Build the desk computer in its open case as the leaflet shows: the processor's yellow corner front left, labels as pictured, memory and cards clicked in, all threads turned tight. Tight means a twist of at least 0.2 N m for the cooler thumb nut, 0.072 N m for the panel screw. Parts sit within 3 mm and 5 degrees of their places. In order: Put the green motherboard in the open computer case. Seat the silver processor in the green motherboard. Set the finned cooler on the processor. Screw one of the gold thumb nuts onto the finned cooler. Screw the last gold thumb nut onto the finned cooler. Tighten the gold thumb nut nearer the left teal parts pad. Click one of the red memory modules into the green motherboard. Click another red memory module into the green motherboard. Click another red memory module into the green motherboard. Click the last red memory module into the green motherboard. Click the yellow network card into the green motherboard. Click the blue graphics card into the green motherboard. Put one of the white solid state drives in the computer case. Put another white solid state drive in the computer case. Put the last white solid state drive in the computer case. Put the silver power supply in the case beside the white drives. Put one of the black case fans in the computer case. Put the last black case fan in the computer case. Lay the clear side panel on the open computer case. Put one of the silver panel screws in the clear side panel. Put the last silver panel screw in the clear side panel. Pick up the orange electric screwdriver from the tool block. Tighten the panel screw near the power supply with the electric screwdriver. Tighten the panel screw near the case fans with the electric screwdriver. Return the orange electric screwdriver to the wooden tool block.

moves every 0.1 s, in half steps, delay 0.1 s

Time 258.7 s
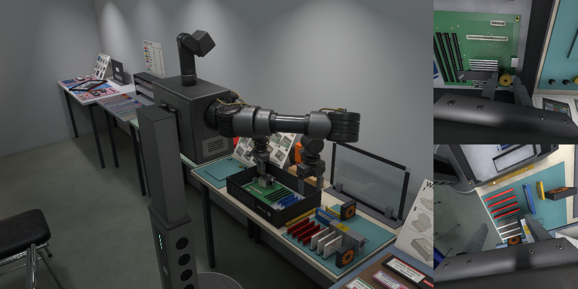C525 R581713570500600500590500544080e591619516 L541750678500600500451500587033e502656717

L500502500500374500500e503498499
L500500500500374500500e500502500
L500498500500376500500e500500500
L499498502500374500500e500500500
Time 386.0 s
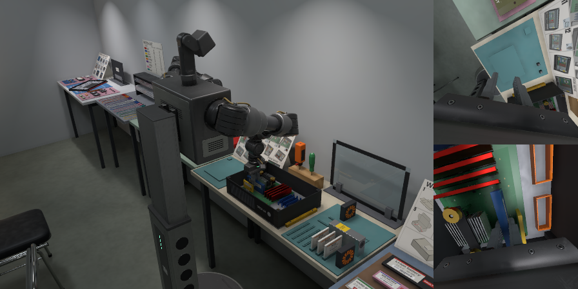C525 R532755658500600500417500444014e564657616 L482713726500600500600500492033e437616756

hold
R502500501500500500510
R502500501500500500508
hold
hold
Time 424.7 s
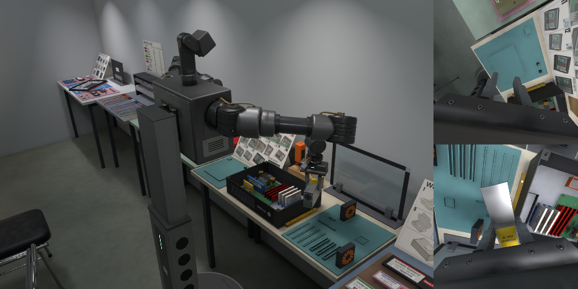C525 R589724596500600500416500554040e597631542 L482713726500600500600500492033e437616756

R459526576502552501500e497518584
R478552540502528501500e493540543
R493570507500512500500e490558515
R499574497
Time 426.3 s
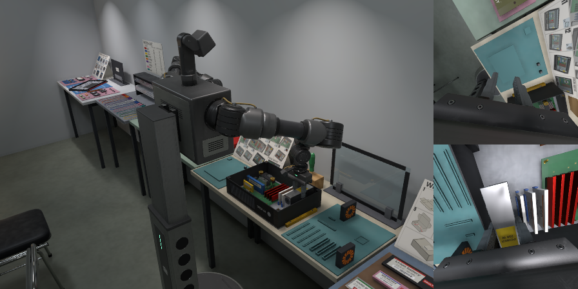C525 R580747613500600500444500583040e594648562 L482713726500600500600500492033e437616756

R500510500
R497504501
hold
hold
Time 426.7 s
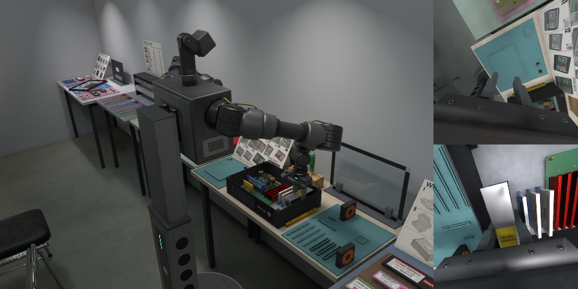C525 R580750613500600500444500583040e594650562 L482713726500600500600500492033e437616756

hold
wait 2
R500496500
hold
hold
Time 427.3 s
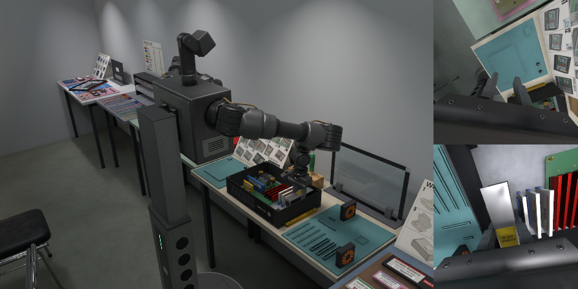C525 R580750613500600500444500583040e594650562 L482713726500600500600500492033e437616756

hold
R498502499
R498510499
R498510499
R498506499
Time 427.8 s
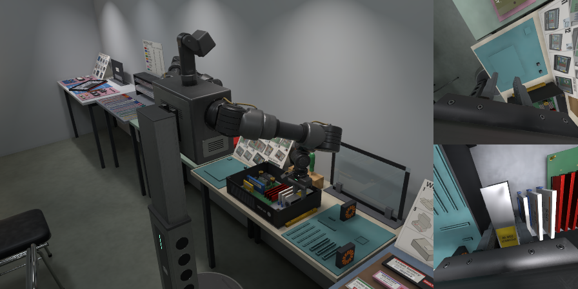C525 R580752613500600500444500583040e593651562 L482713726500600500600500492033e437616756

hold
hold
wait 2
R500500500501500498510
R500500500501500498505
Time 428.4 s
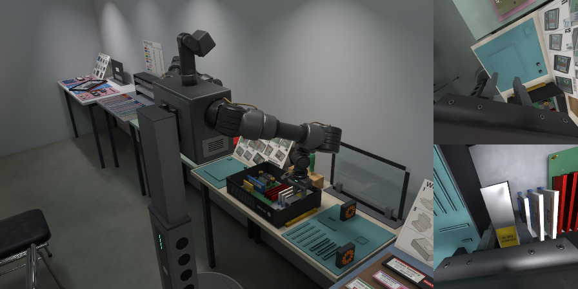C525 R580753613500600500444500583040e593651562 L482713726500600500600500492033e437616756

hold
R500500500500500500500
hold
hold
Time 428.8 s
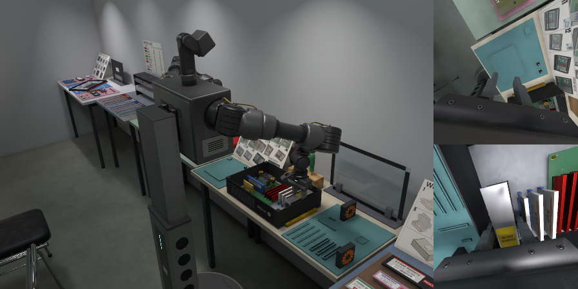C525 R580753613500600500444500583045e593652562 L482713726500600500600500492033e437616756

hold
R498484499
R498464499
R500438500e513456494
R504422491500496500540
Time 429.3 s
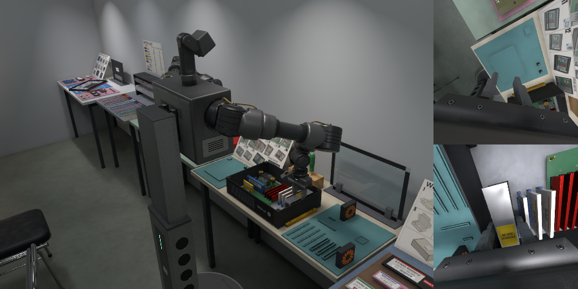C525 R580749613500600500444500583045e594650562 L482713726500600500600500492033e437616756

R512434457500480500540
R522458421500462500540
R529484387499448502540
R535496372499440502527e494474379
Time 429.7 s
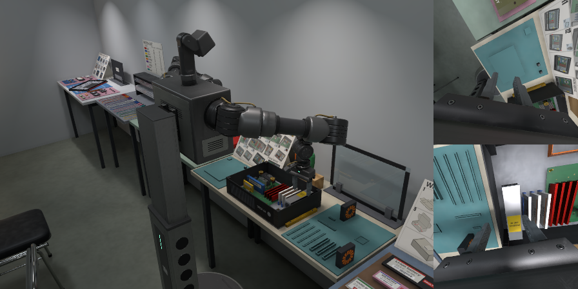C525 R582737605501600500433500575075e596640552 L482713726500600500600500492033e437616756

R537502366500438500500e485474372
R537504366500436500500e475478372
R536504367500436500500e466480379
R536506367498436499500
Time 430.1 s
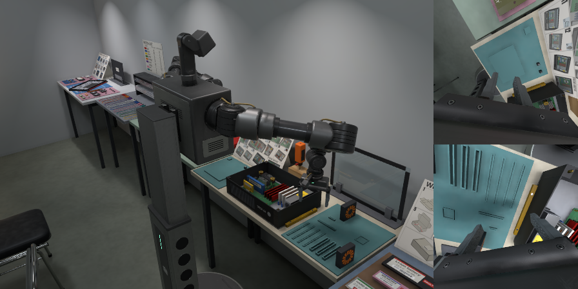C525 R590737575500600501406500535102e592634520 L482713726500600500600500492033e437616756

R538506367498436499500
R538506364500436500500
R538506364500436500500
R536506367500436500500
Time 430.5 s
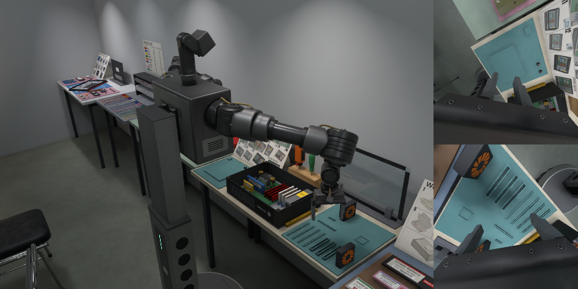C525 R597738551500600500400500496102e585632504 L482713726500600500600500492033e437616756

R535508372498436499500
R532508384499444497500
R521516422501462498500
R511522459500480500500e496498495
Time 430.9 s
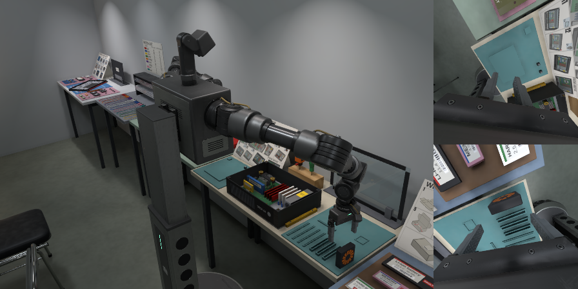C525 R605740523500600500412500452102e573630488 L482713726500600500600500492033e437616756

R505516489
hold
hold
R499500502
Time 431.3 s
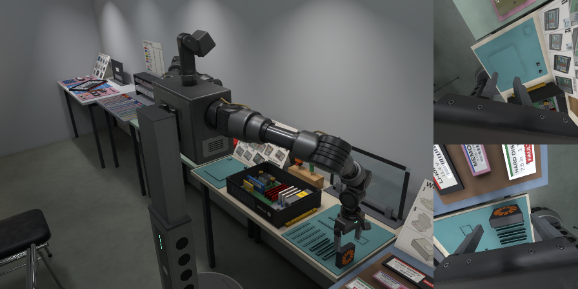C525 R606742520500600500415500447102e574630489 L482713726500600500600500492033e437616756

hold
R499514502
R498540503500498500500
R495552504e509530516
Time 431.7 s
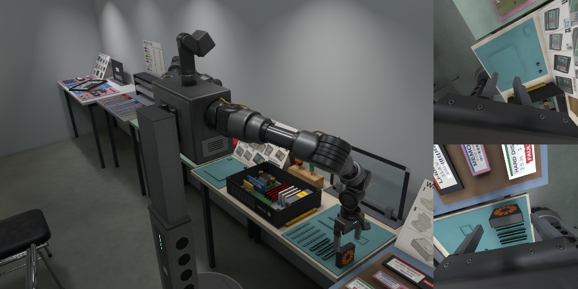C525 R606743520500600500415500447102e575630490 L482713726500600500600500492033e437616756

R496546502
R500530500
R501516498
R500508500
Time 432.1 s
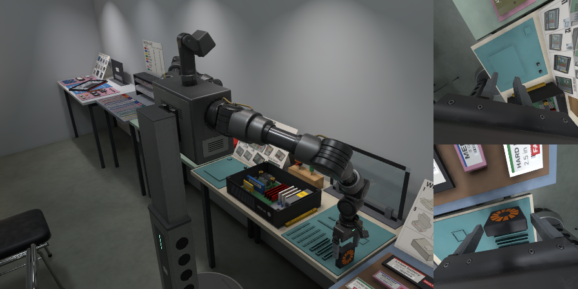C525 R606752521500600500416500446102e577635493 L482713726500600500600500492033e437616756

R499502502
hold
R498500499500500500460
R499500497500500500460
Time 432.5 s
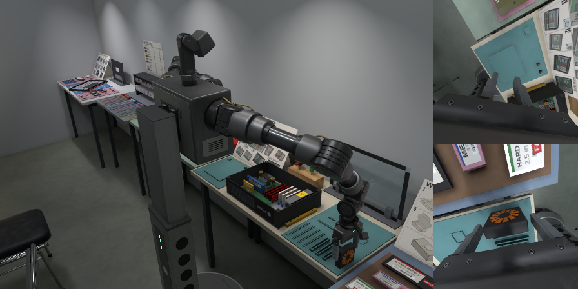C525 R605753521500600500416500446102e577636494 L482713726500600500600500492033e437616756

R500500500500500500460
R500500500500500500460
R500500500500500500490
R500500500500500500490
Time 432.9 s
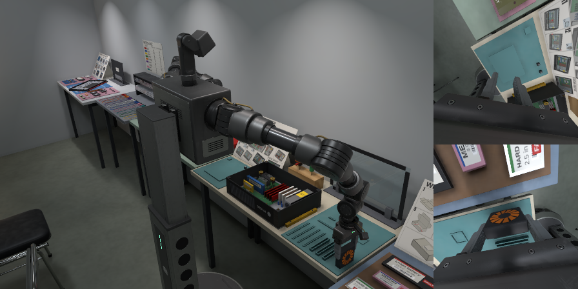C525 R605754521500600500416500446080e577636494 L482713726500600500600500492033e437616756

R500500500500500500490
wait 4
R500484500
R500462500
R500430500
R500406500
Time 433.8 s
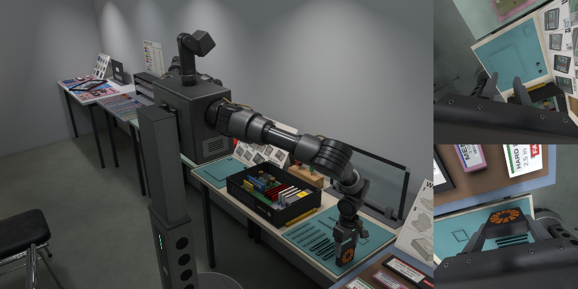C525 R605749521500600500416500446080e575633490 L482713726500600500600500492033e437616756

R499394502
R499398502
R500420500
R500444500
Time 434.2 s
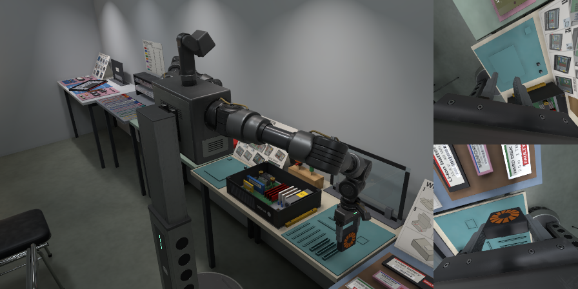C525 R605731521501600500416501446080e570627484 L482713726500600500600500492033e437616756

R500472500
R500490500
hold
hold
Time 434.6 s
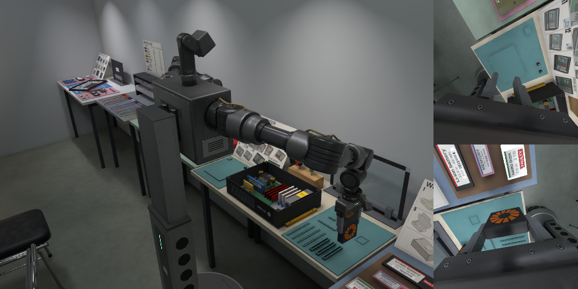C525 R605723521500600500416500446080e568626482 L482713726500600500600500492033e437616756

hold
R485498519500494500500
R469498542500486500500
R448500574500474500500
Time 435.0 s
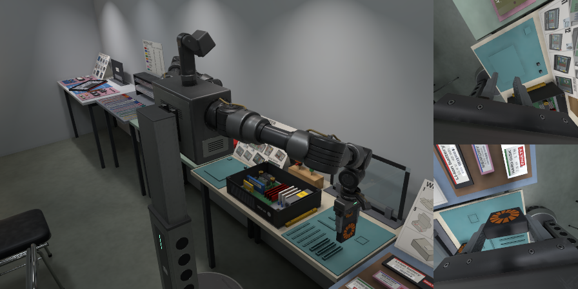C525 R603723525500600500418500443080e569626483 L482713726500600500600500492033e437616756

R430500598500464500500e538498537
R417500613500460500500
R414498618500458500500
R413500615501458503500
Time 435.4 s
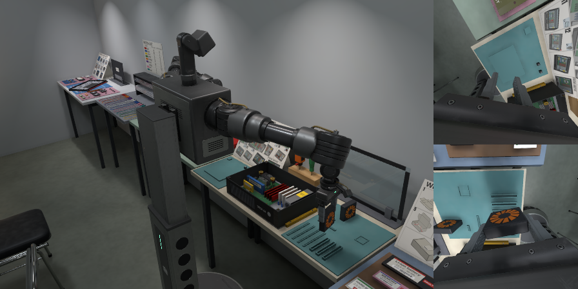C525 R589723543501600500433500425080e575626489 L482713726500600500600500492033e437616756

R416500615501458503500
R415500616502458501500e573510635
R415500616500458500500e570514658
R415498616500460500500e558518676
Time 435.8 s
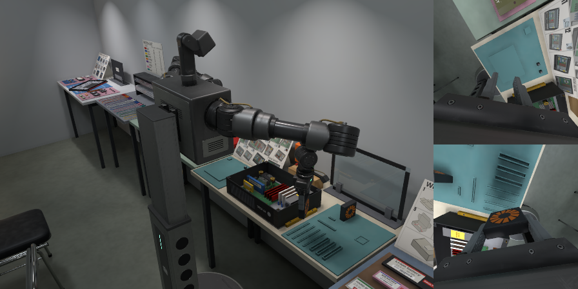C525 R570723569501600500462500408080e592629520 L482713726500600500600500492033e437616756

R415498616499460502500e544506697
R415498616500458500500e527498708
R416500615502458501500e499500704
R413504615502458501500e477492704
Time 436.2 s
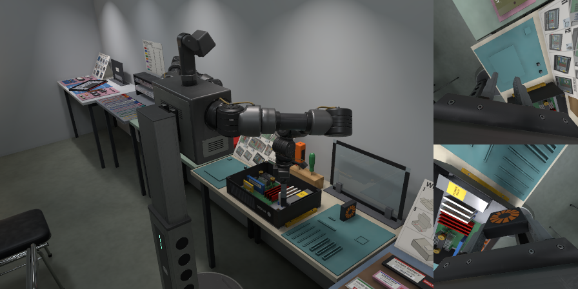C525 R553723593500600500490500400080e597630561 L482713726500600500600500492033e437616756

R415506614500460500500e458490696
R416506615500460500500e442500673
R415508616500458500500e432510652
R416508615500458500500e423514634
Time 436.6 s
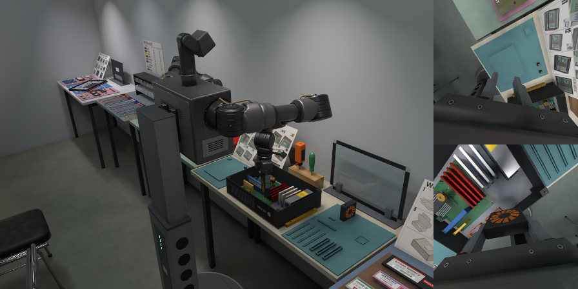C525 R535725616500600499519499402080e586630597 L482713726500600500600500492033e437616756

R415508616502458501500e420514617
R415510614502460501500e415510606
R420510610502460501500
R435526591502468501500
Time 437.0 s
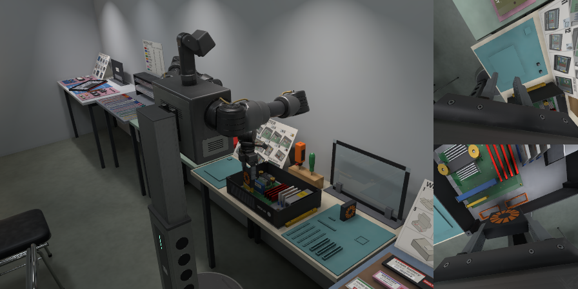C525 R520727637500600499543499410080e573632615 L482713726500600500600500492033e437616756

R454544565502478501500
R476568532503488499500e467564514
R493582510
R502572497
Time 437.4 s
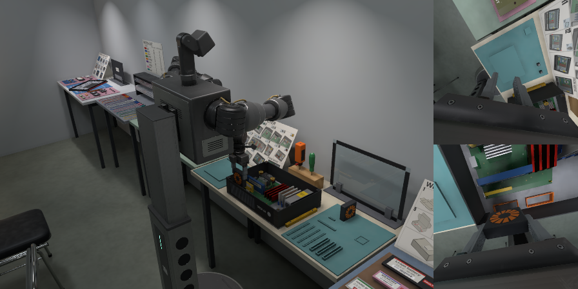C525 R511739649500600500556500417080e560643625 L482713726500600500600500492033e437616756

R505550496
R502524497
R501508498
hold
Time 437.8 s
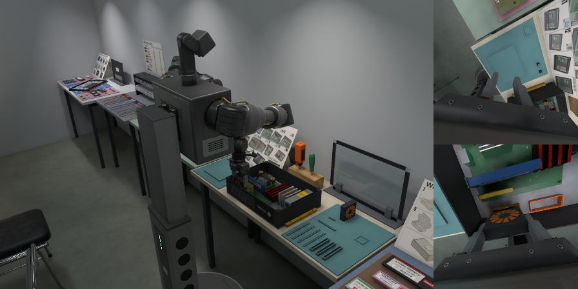C525 R512746648500600500556500417080e559648624 L482713726500600500600500492033e437616756

hold
hold
hold
R498508499
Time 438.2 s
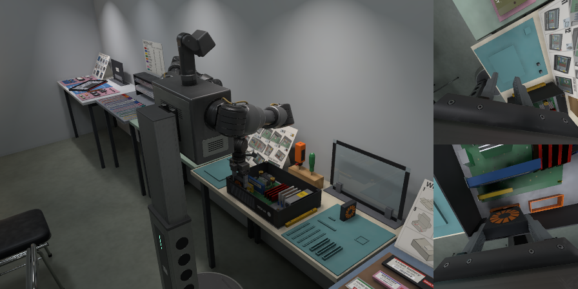C525 R512746648500600500556500417080e559649624 L482713726500600500600500492033e437616756

R497516501
R497518501
R500516500e497522493
R501512498e501526488
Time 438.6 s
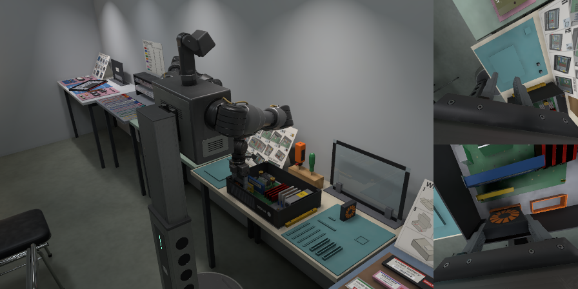C525 R511749649500600500556500417080e559650624 L482713726500600500600500492033e437616756

R501510498500500500500e501524488
Re499514494
hold
hold
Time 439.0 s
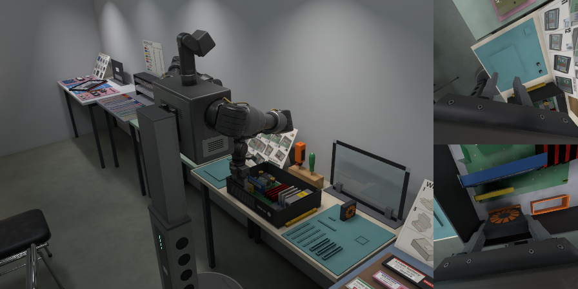C525 R512751648500600500556500417080e559655622 L482713726500600500600500492033e437616756

hold
R500506500
R500514500
R500516500
R500510500
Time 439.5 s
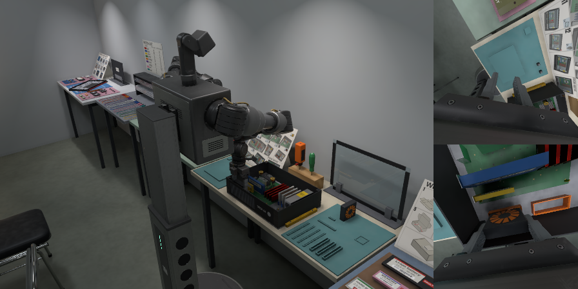C525 R512752648500600500556500417080e558656621 L482713726500600500600500492033e437616756

R500506500
hold
hold
R501502498500500500510
hold
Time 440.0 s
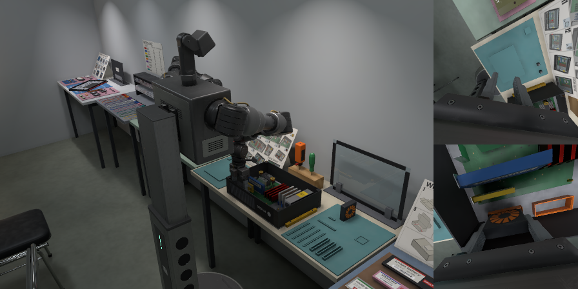C525 R511754648500600500556500417080e558657621 L482713726500600500600500492033e437616756

hold
hold
hold
hold
R500482500
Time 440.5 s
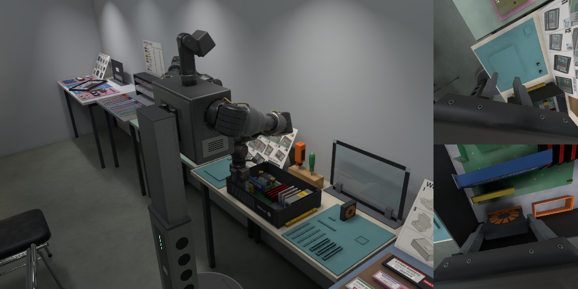C525 R512754648500600500556500417090e558657621 L482713726500600500600500492033e437616756

R500462500
R503436499500502500500
R511424495500504500512
R547440476498518499500e549450477
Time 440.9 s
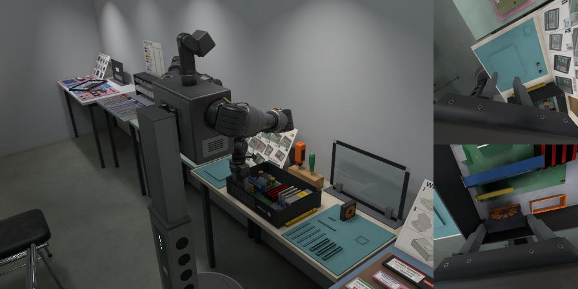C525 R512744648500600500555500417090e561649622 L482713726500600500600500492033e437616756

R587468457498532499500e571450451
R616488445499544502500e587456423
R626496440499548502500
R630500438500550500500
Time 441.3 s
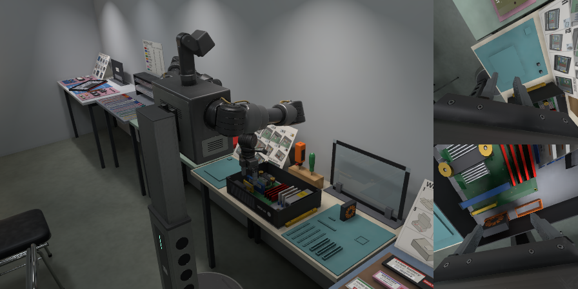C525 R530738640500600500534500406102e577641608 L482713726500600500600500492033e437616756

R630500438500550500500
R628500438500550500500
R626500440500548500500
R628500438500548500500
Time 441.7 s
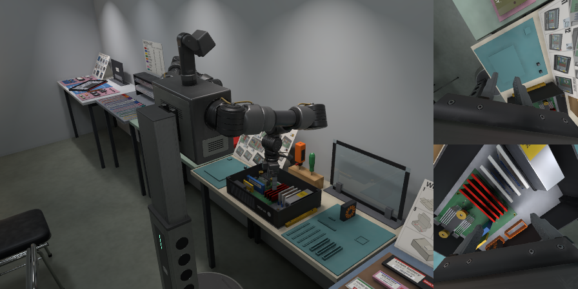C525 R553738629500600500504500400102e589640590 L482713726500600500600500492033e437616756

R626500440500548500500
R628500438498548499500
R629498440498550499500
R629498440501550498500
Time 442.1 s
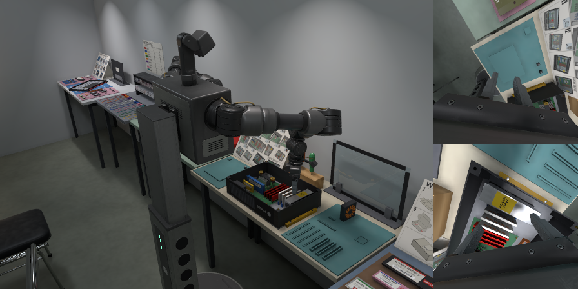C525 R579738617500600500470500405102e596637568 L482713726500600500600500492033e437616756

R626500440501548498500
R628506438500548500500
R628510438500550500500
R626512440500550500500
